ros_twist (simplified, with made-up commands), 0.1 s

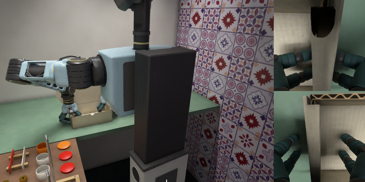R 424 6 17, 0 0 -100, 9 100 0, 78, tips 19 -47 131, 19 47 131, -19 47 131, -19 -47 131. L 445 227 -2, 0 0 -100, 8 100 0, 7, tips 19 12 108, 19 -11 107, -19 -11 107, -19 11 107. Base. Camera -605 391 607, 81 -46 -37, -49 -87 1

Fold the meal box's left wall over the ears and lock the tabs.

right_twist: {linear: {x: -0.004, y: -0.014, z: 0.043}, angular: {x: 0.00, y: 0.00, z: 0.00}}
right_gripper: {position: 0.078}
right_thumb: {thumb_x: 0.000, thumb_y: 0.000, thumb_z: 0.000}
right_index: {index_x: 0.000, index_y: -0.012, index_z: 0.002}
right_middle: {middle_x: 0.000, middle_y: 0.000, middle_z: 0.000}
right_ring: {ring_x: 0.000, ring_y: 0.000, ring_z: 0.000}
left_twist: {linear: {x: 0.001, y: -0.010, z: 0.023}, angular: {x: 0.00, y: 0.00, z: 0.00}}
left_gripper: {position: 0.004}
left_thumb: {thumb_x: 0.000, thumb_y: 0.000, thumb_z: 0.000}
left_index: {index_x: 0.000, index_y: 0.000, index_z: 0.000}
left_middle: {middle_x: 0.000, middle_y: 0.000, middle_z: 0.000}
left_ring: {ring_x: 0.000, ring_y: 0.000, ring_z: 0.000}
cmd_vel: {linear: {x: 0.000, y: 0.000}, angular: {z: 0.00}}
